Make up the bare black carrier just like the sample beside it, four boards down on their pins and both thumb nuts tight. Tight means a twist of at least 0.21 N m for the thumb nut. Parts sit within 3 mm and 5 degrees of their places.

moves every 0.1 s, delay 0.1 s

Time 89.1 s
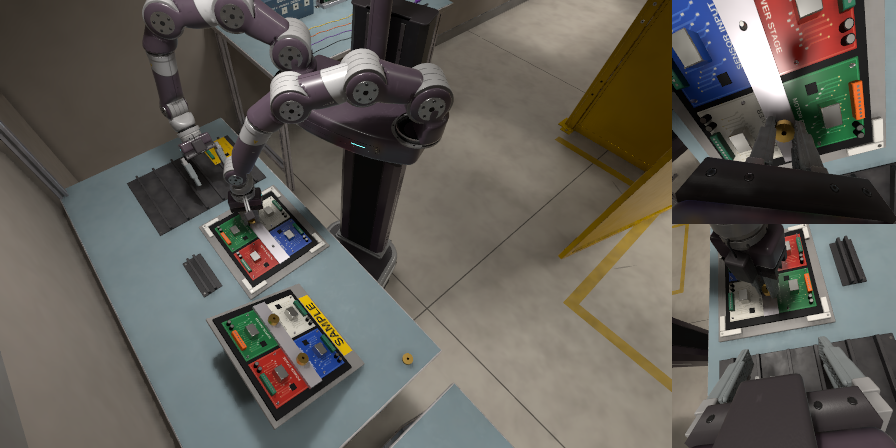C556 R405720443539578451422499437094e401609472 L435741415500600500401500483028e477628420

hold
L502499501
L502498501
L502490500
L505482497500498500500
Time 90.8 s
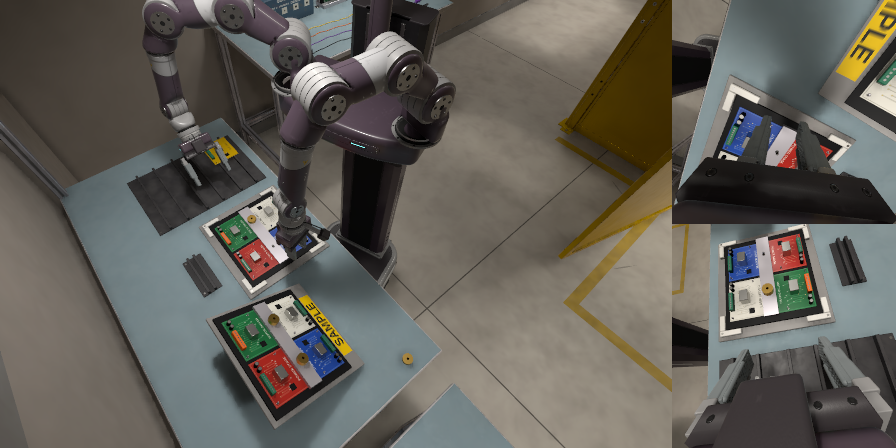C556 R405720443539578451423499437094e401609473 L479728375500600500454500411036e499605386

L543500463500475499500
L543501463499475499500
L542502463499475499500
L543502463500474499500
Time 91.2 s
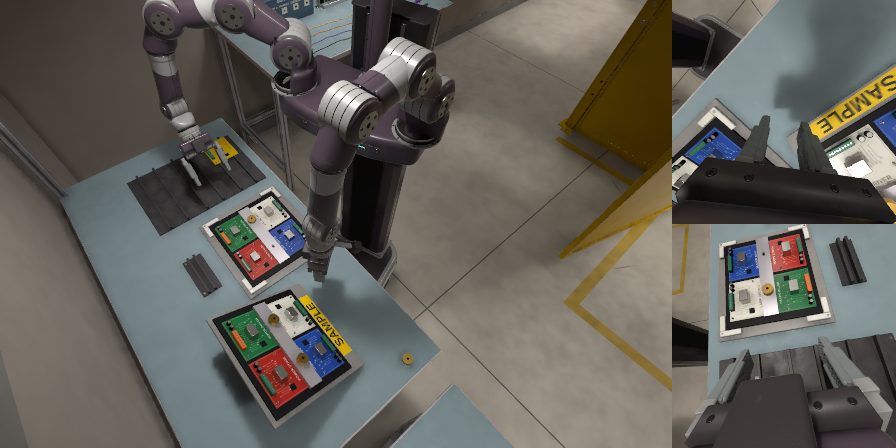C556 R405720443539578451422499437094e401609473 L495728361499600500486500401039e509604376

L543503462500474500500
L543503462499475500500
L543503462499475499500
L543504463500475499500
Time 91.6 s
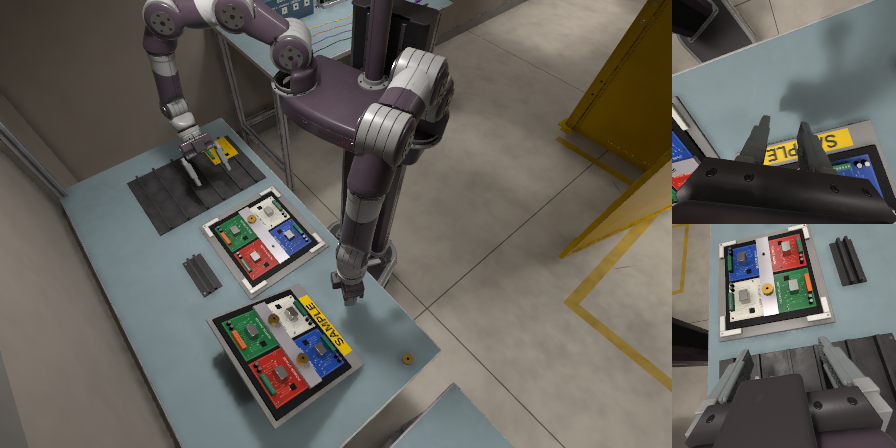C556 R405720443539578451422499437094e401609473 L515730343499600501529501404039e527607363

L543505463500475499500
L543506462499475499500
L542506463499475499500
L541507464499475499500
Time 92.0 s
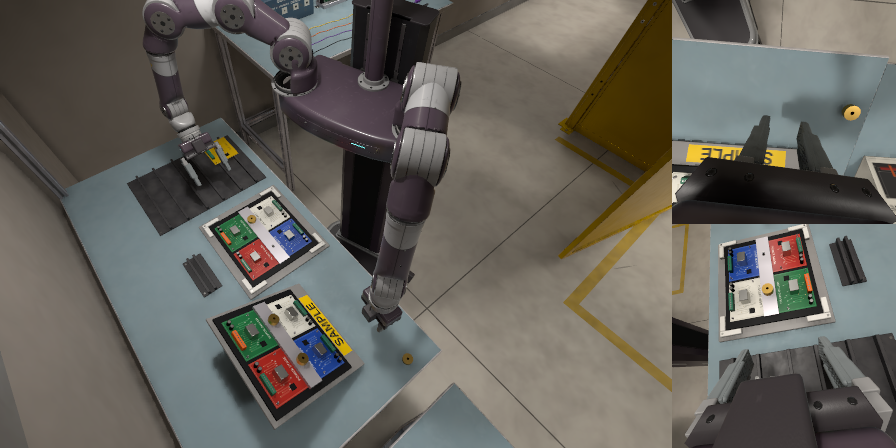C556 R405720443539578451422499437094e401609473 L534732326499600501562501422039e541613356

L538508467499478499500
L533509472499481499500
L523508481499486500500
L514507488499492500500
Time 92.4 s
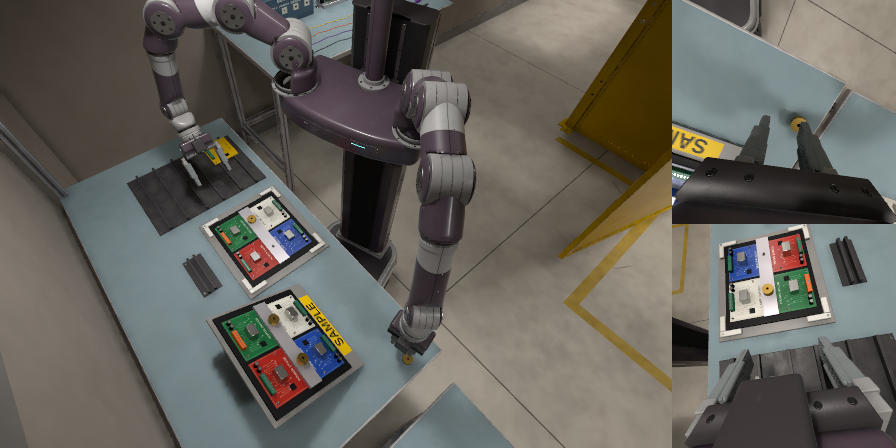C556 R405720443539578451422499437094e401609473 L549736313500600501584501445039e551622352

L507504494
L502501499500499499500
hold
hold
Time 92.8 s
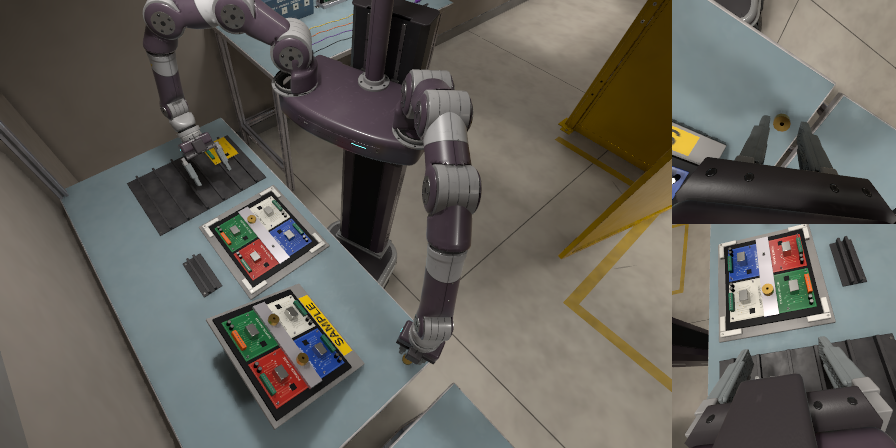C556 R405720443539578451422499437094e401609473 L551737311500600501586500449039e552624352

L498504498499501500500
L497509496
L497514497499501501500
L499517499
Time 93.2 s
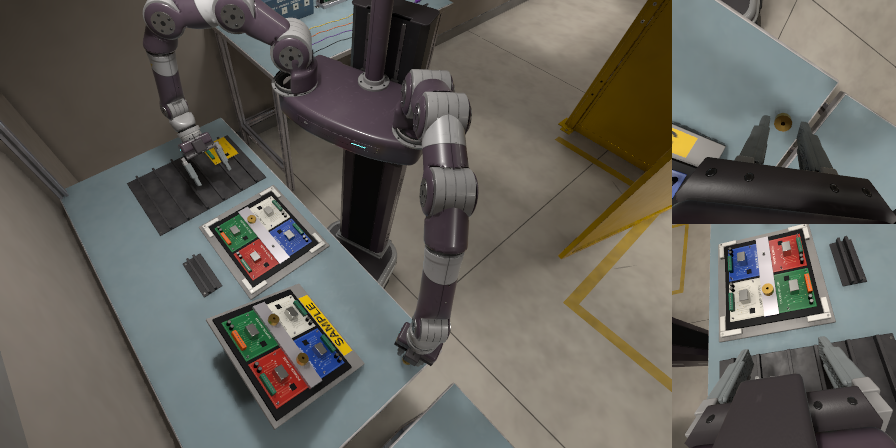C556 R405720443539578451422499437094e401609473 L550740310500600500586500448039e551627351

L500515501
L501510501
hold
hold
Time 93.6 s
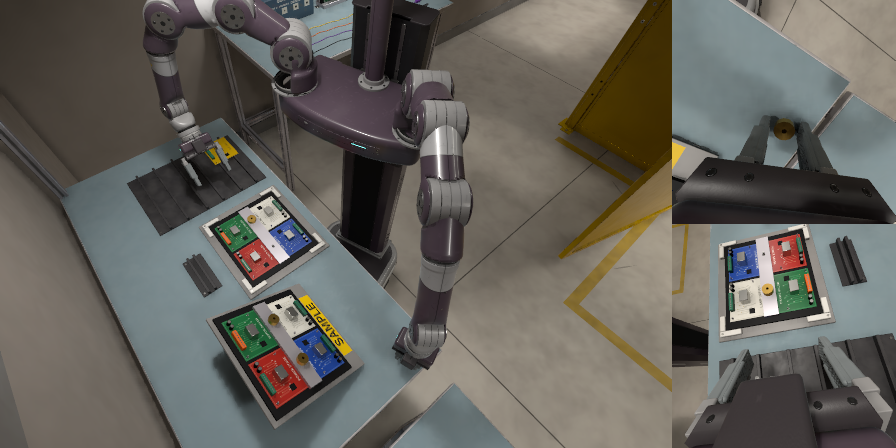C556 R405720443539578451422499437094e401609473 L550746309499600500585500448039e551633351

hold
hold
L500500501500500500476
hold
hold
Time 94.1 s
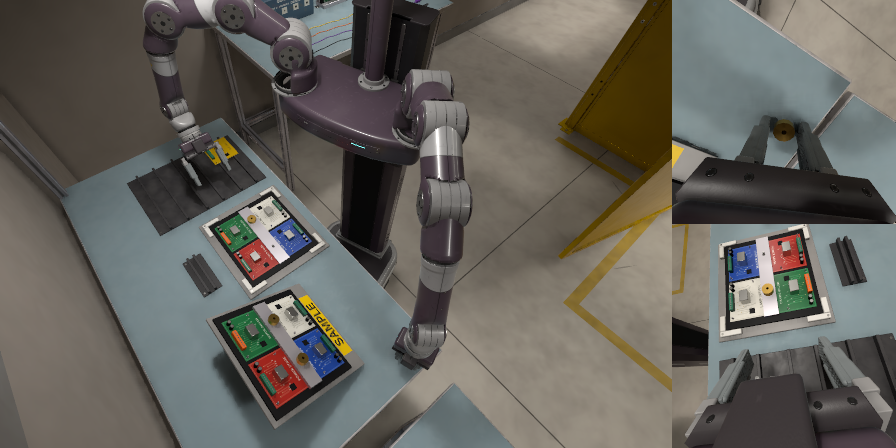C556 R405720443539578451423499437094e401609473 L550746309499600499585500448027e551633351

hold
L499494502
L497485504500498500500
L489478511500492500500
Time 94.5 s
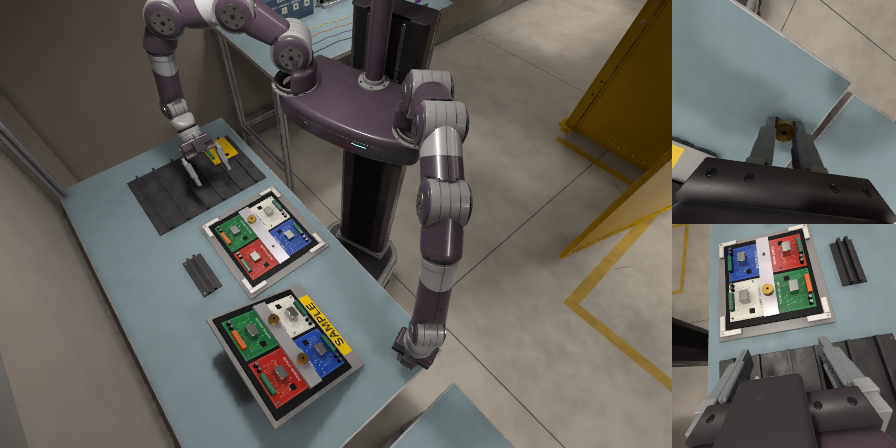C556 R405720443539578451423499437094e401609473 L549745309499600499586500448025e550630351

L478475521500484500500
L469475529501479500500
L462479535501475500500
L460484538501472500500
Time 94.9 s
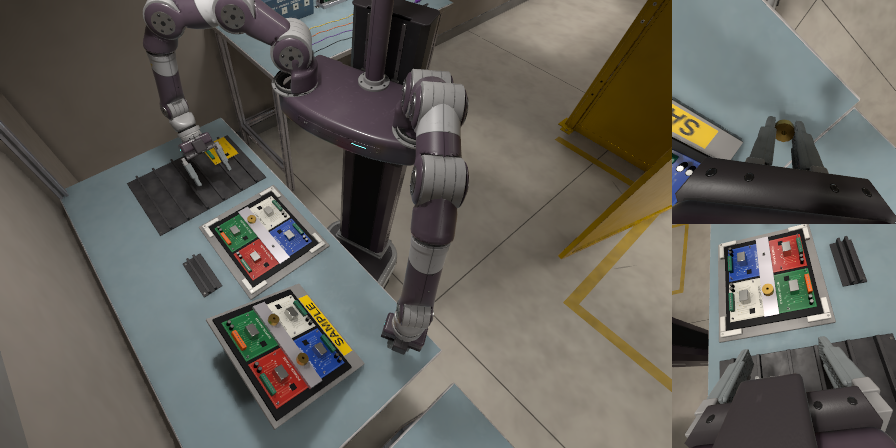C556 R405720443539578451423499437094e401609473 L538734319500600499596499472025e541615355

L459487539501471501500
L458489539501471501500
L458491539501471501500
L458493540501471501500
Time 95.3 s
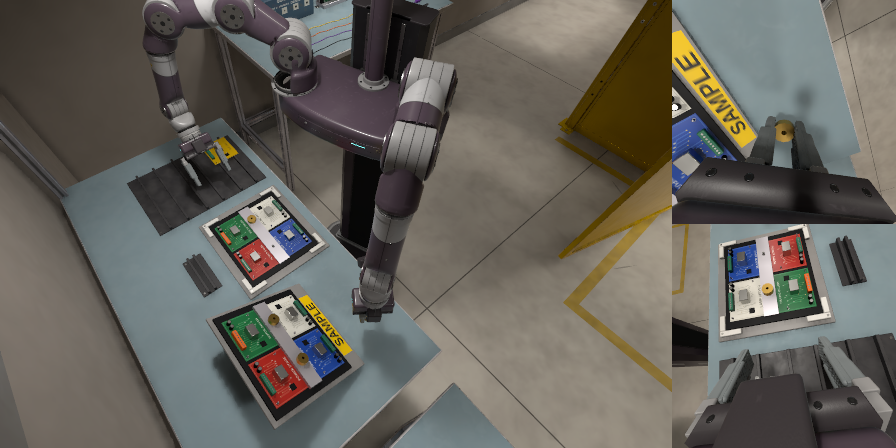C556 R405720443539578451423499437094e401609473 L522730334501600499599499510025e530609361

L458495540500471501500
L457496540500471501500
L457497539501471501500
L458498540501470501500
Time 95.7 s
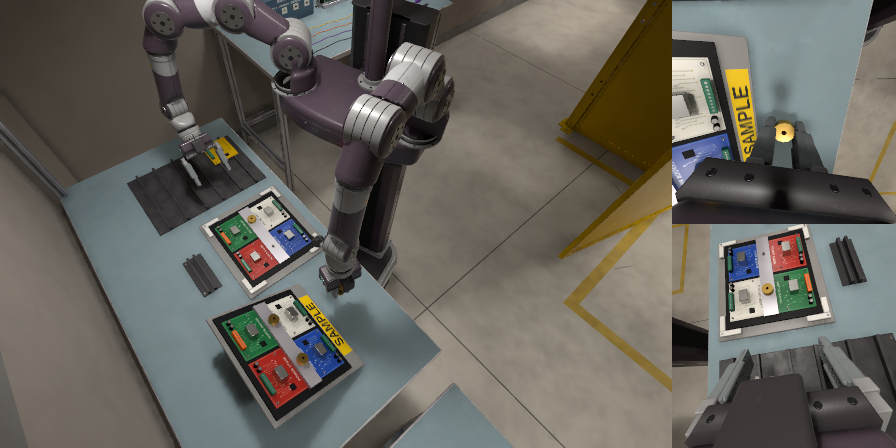C556 R405720443539578451423499437094e401609473 L503727351501600498586500552025e515604372

L458499540501470501500
L458500540501470501500
L458502539501471501500
L457504539500471501500
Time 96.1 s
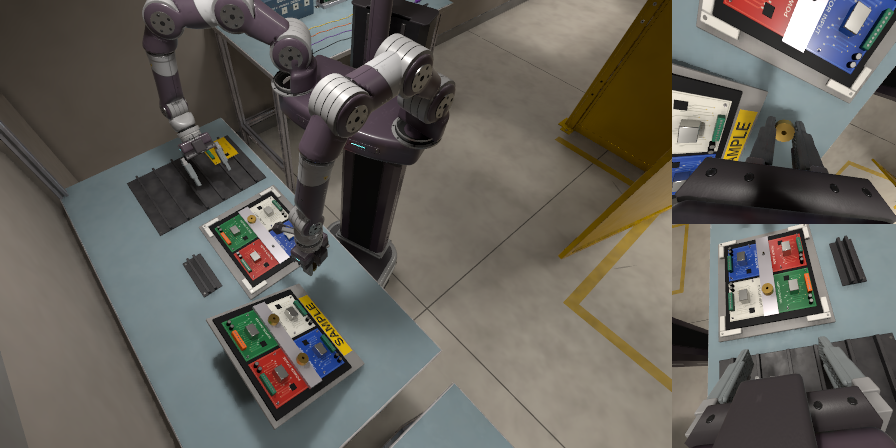C556 R405720443539578451423499437094e401609473 L484727368502600499554500584025e501604384

L458506540500471501500
L460508537500472501500
L464511533501475501500
L473513526501481501500
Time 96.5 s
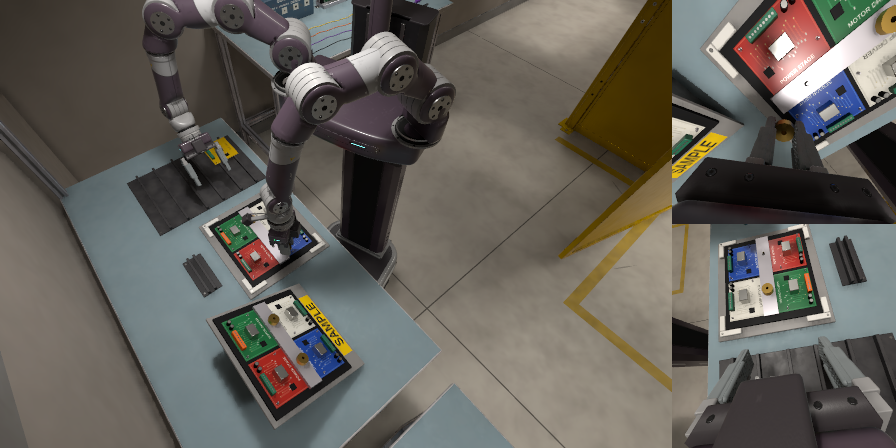C556 R405720443539578451422499437094e401609473 L463730386502600499509500600025e488611400

L484513516500488502500
L493510508500494501500
L498505502
L501502501
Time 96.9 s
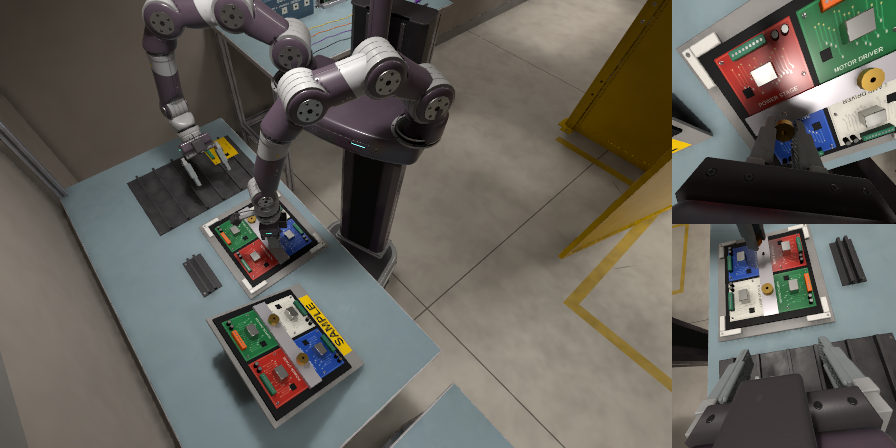C556 R405720443539578451422499437094e401609473 L457735392501600500493500600025e485616403

L501500500500500501500
hold
hold
hold
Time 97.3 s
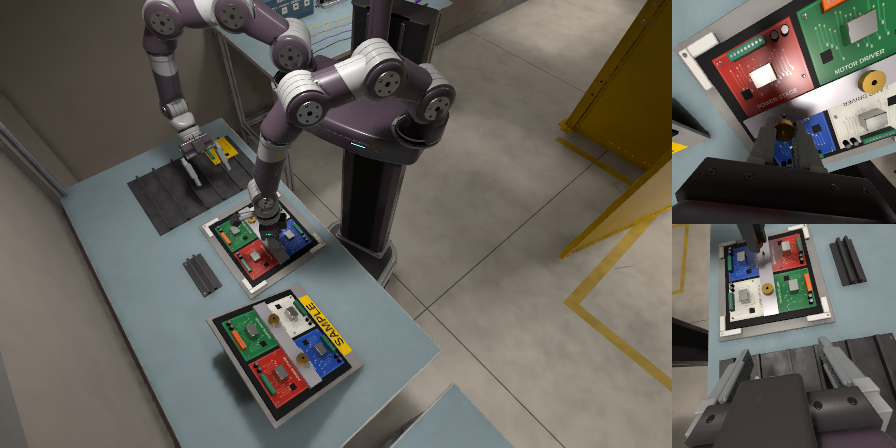C556 R405720443539578451422499437094e401609473 L456736392501600500493500600025e485616403

L499501500
L497502500
L497502499
L498503499
L499503500
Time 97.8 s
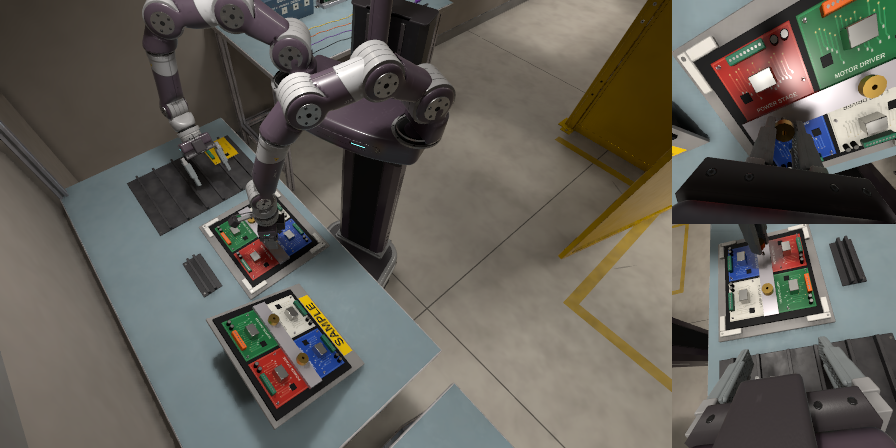C556 R405720443539578451422499437094e401609473 L455737392501600500493500600025e485618403

L500503500
L500503500
L501503500
L501503500
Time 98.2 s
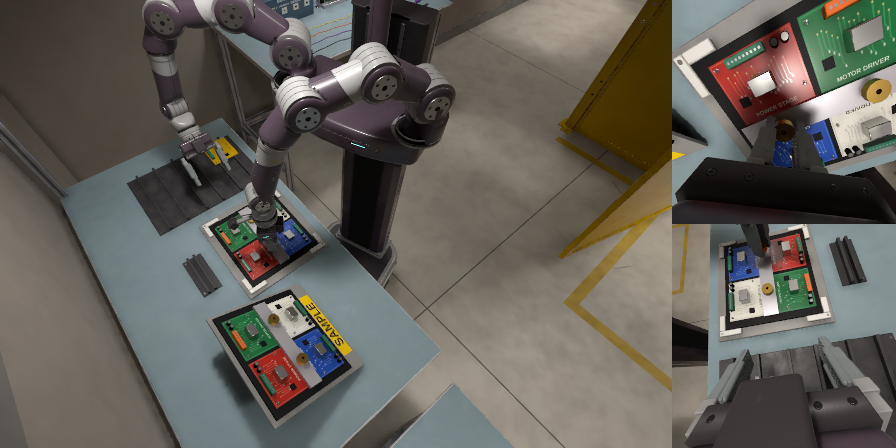C556 R405720443539578451422499437094e401609473 L454739392501600500493500600025e484620403

L501502500
hold
L501500500
hold
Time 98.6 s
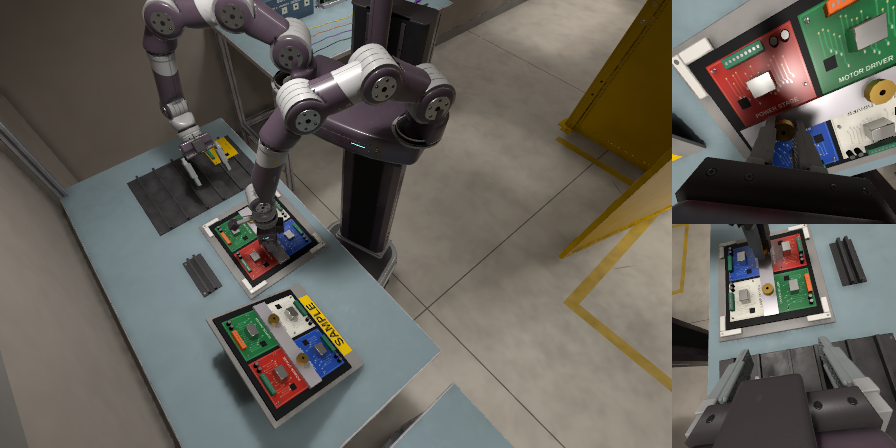C556 R405720443539578451423499437094e401609473 L454740391501600500493500600025e484621403

hold
L501500500500525500500
L501500500500550500500
L501500500500557500500
L501500500500558500500
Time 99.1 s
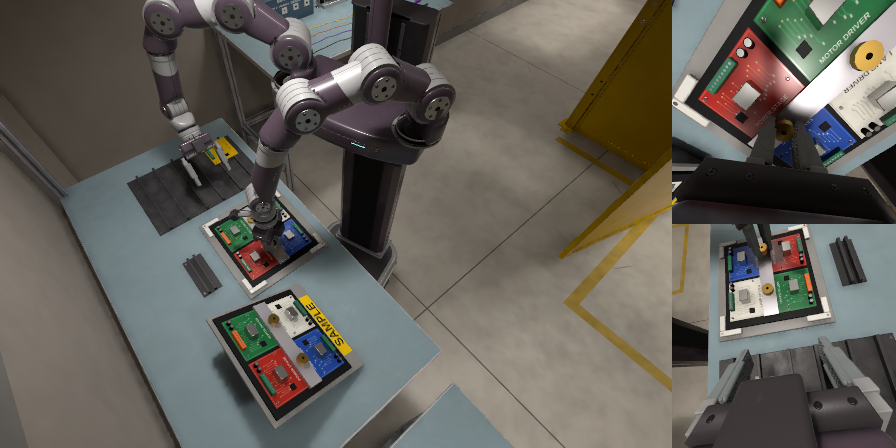C556 R405720443539578451423499437094e401609473 L454740391501600500540500592025e484621403

L501500500500558500500
L501500500500558500500
L501500500501558500500
L501500500501558500500
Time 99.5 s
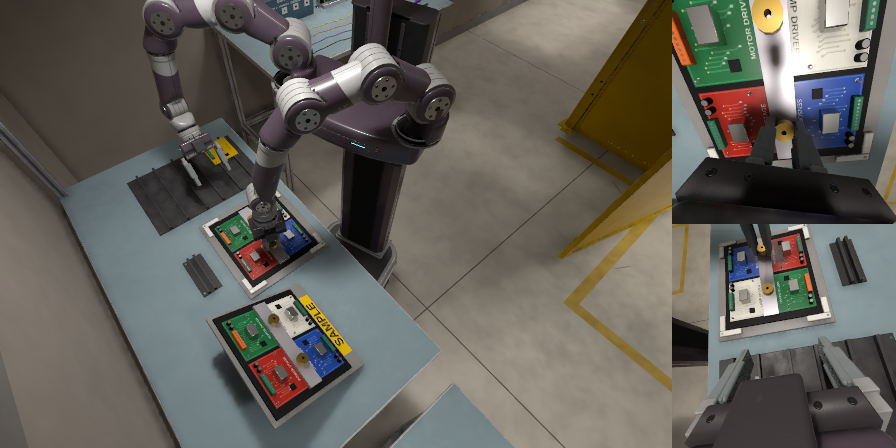C556 R405720443539578451423499437094e401609473 L454740391500600499596500526025e484621403

L501500500500558500500
L501500500500559499500
L501500500500559499500
L501500500500558499500
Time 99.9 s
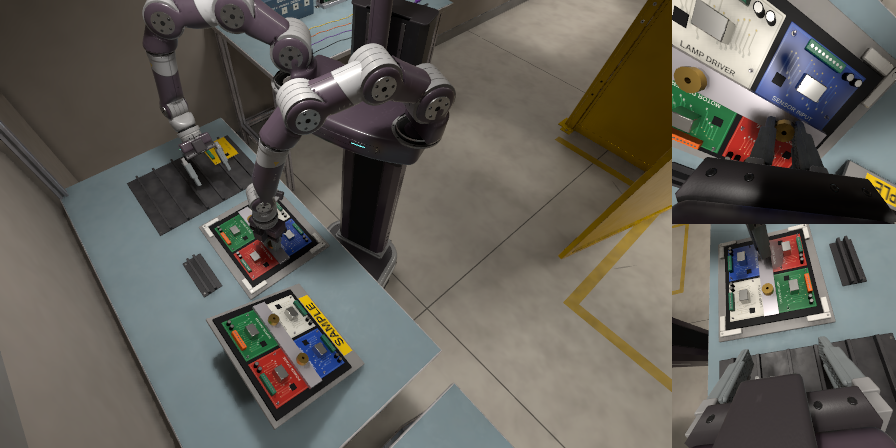C556 R405720443539578451423499437094e401609473 L454740391500600500581500441025e484621403

L501500500500558499500
L501500500500558499500
L501500500500558500500
L501500500500558500500
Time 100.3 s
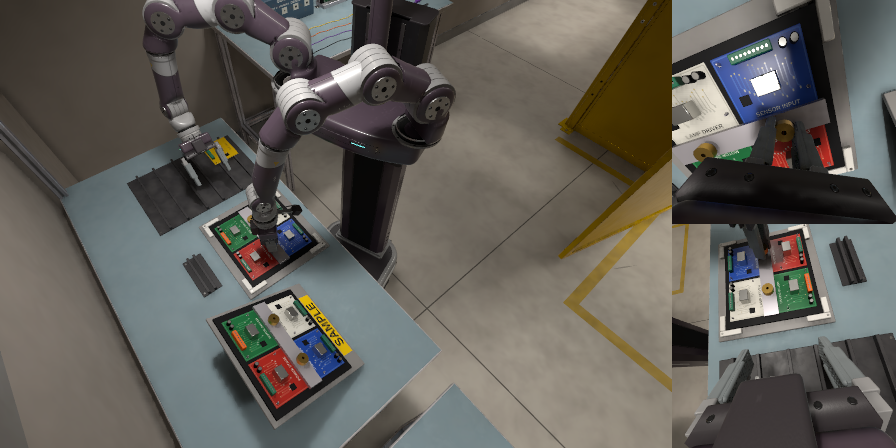C556 R405720443539578451423499437094e401609473 L454740391500600500505500400025e484621403

L501500500500558499500
L501500500500558500500
L501500500500559500500
L501500500500559500500
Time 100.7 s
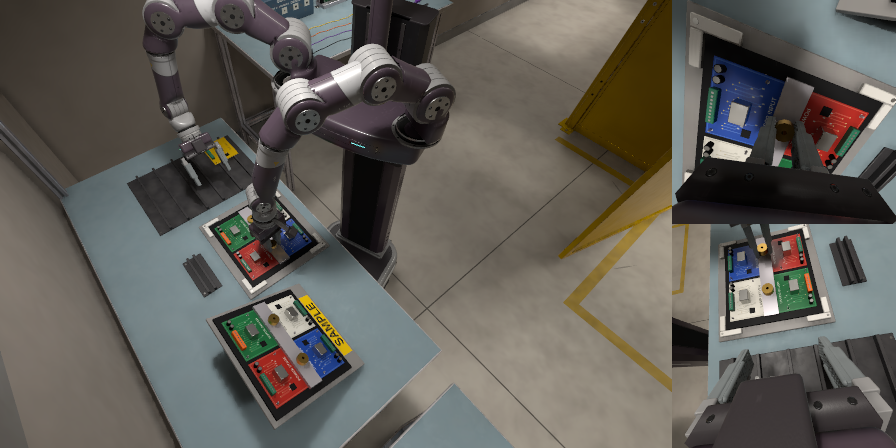C556 R405720443539578451422499437094e401609473 L454740391500600500419500442025e484621403

L501500500500558500500
L501500500500558500500
L501500500500558500500
L501500500500557499500
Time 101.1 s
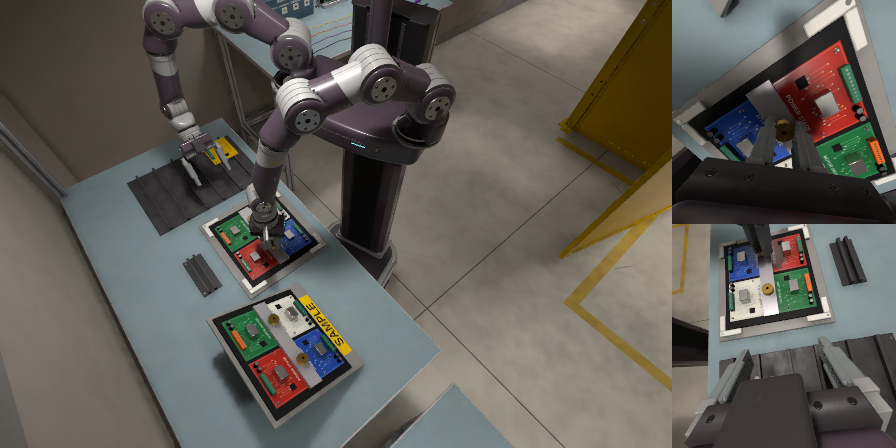C556 R405720443539578451423499437094e401609473 L454740391500600500404500527025e484621403

L501500500500558499500
L501500500500554499510
L501500500500533500500
L501500501500512500500
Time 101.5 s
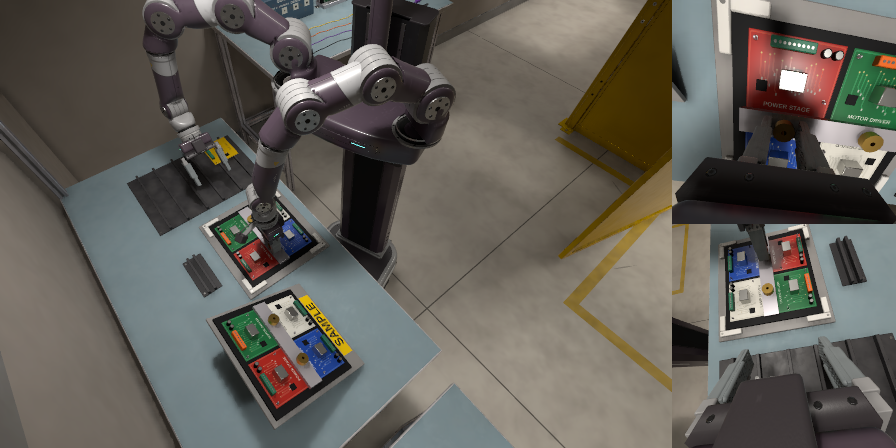C556 R405720443539578451423499437094e401609473 L454740391500600500444501583035e484621403

hold
L502499500500495500500
L502499500500474500500
L501499500500453500500
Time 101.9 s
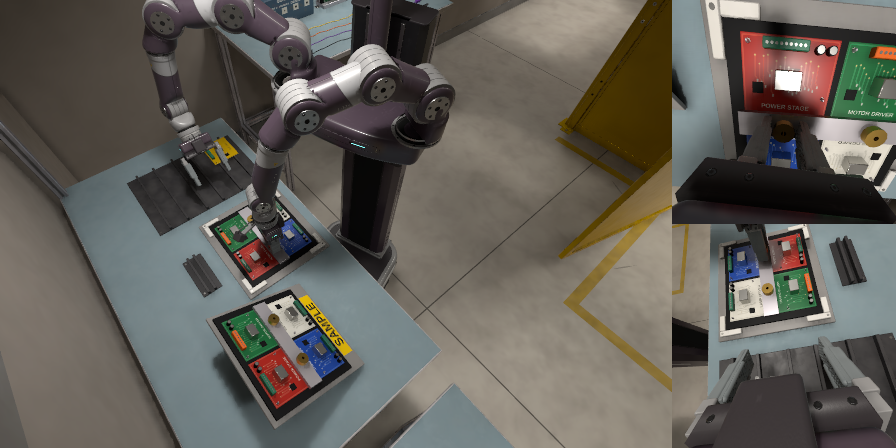C556 R405720443539578451422499437094e401609473 L454741391500600500441500581035e484621403

L501499500500443500500
L501499500499442500500
L501499500499442500500
L501499501500442501500
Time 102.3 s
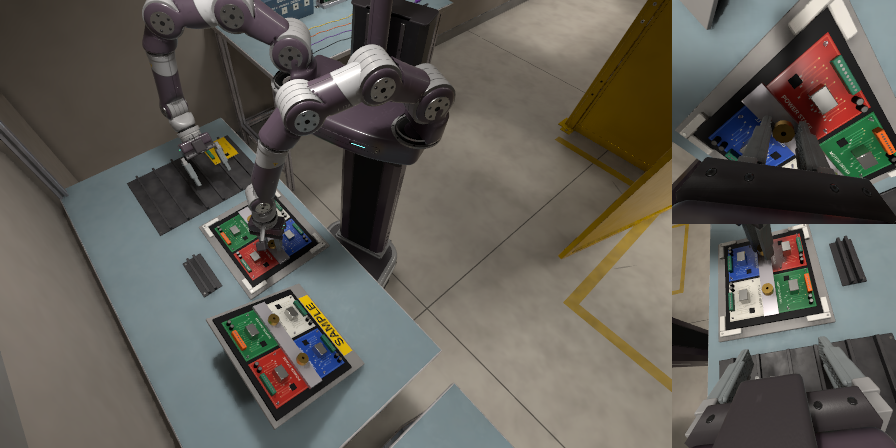C556 R405720443539578451423499437094e401609473 L454741391501600500400501497035e484621403

L501499501500441501500
L502499500500441500500
L502499500500442500500
L501499500500442500500
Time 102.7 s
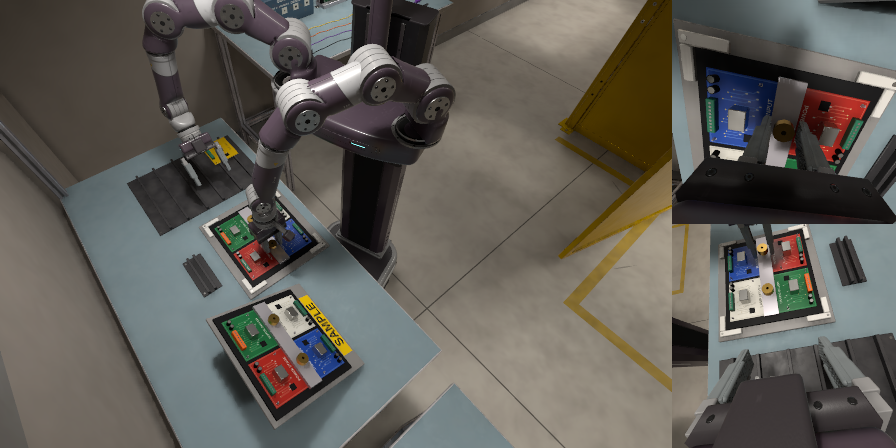C556 R405720443539578451423499437094e401609473 L454740391500600500431500427035e484621403

L501500501500441500500
L501500501500441500500
L501499500499441500500
L502499500499442500500
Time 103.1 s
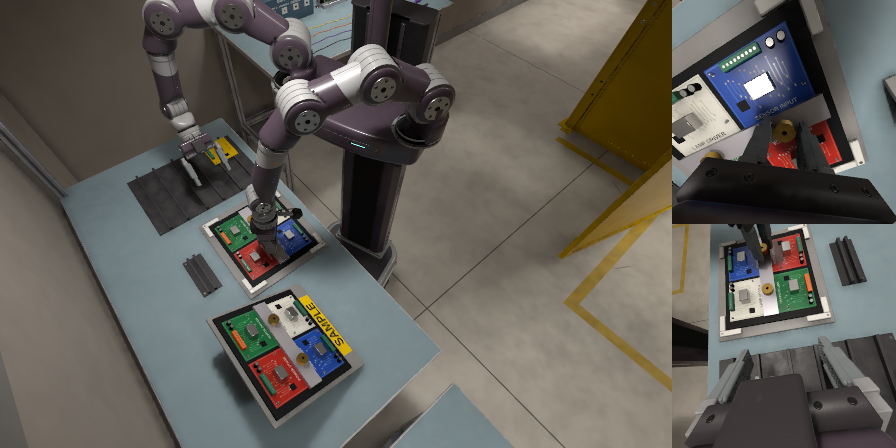C556 R405720443539578451422499437094e401609473 L454741391501600500515500401035e484621403

L501499501500442501500
L501499500500442501500
L502499500500442500500
L502499501500442500500
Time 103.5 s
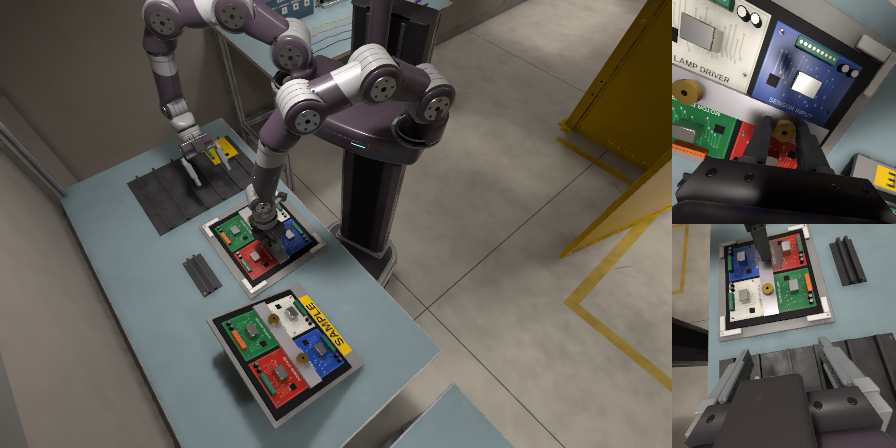C556 R405720443539578451422499437094e401609473 L454741391501600500586499449035e484621403

L501499501500442501500
L501499500499442501500
L501499500500442500500
L501499500500441500500
